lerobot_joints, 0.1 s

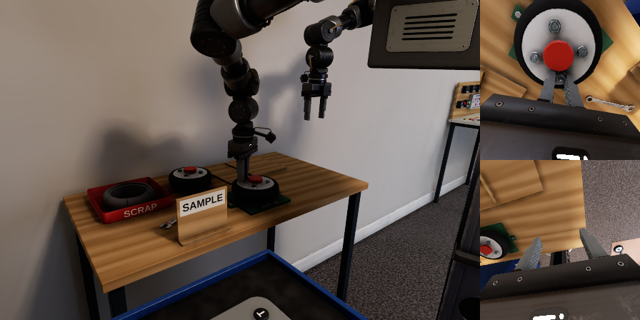R joints 95 44 -116 118 -68 -7 -3, 440 -300 1066, 0 0 -100, -26 -96 0, 70. L joints 76 1 -120 74 -58 -5 -6, 500 56 913, 0 0 -100, -17 98 0, 18. Torso joints 944. Base. Camera -46 770 1255, 59 -75 -30, -79 -62 1
{"right_j1.pos": 94.8, "right_j2.pos": 43.6, "right_j3.pos": -115.9, "right_j4.pos": 117.8, "right_j5.pos": -68.3, "right_j6.pos": -7.2, "right_j7.pos": -2.8, "right_grip.pos": 64, "left_j1.pos": 76.3, "left_j2.pos": 1.5, "left_j3.pos": -119.6, "left_j4.pos": 73.7, "left_j5.pos": -57.5, "left_j6.pos": -5.1, "left_j7.pos": -5.6, "left_grip.pos": 17, "t1.pos": 944.3, "forward.pos": 0.0, "left.pos": 0.0, "turn_left.pos": 0.0}

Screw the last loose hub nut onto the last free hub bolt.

{"right_j1.pos": 94.7, "right_j2.pos": 43.7, "right_j3.pos": -115.9, "right_j4.pos": 117.7, "right_j5.pos": -68.2, "right_j6.pos": -7.3, "right_j7.pos": -2.9, "right_grip.pos": 64, "left_j1.pos": 73.3, "left_j2.pos": 3.0, "left_j3.pos": -113.3, "left_j4.pos": 72.5, "left_j5.pos": -62.1, "left_j6.pos": -9.0, "left_j7.pos": 21.8, "left_grip.pos": 25, "t1.pos": 945.3, "forward.pos": 0.0, "left.pos": 0.0, "turn_left.pos": 0.0}
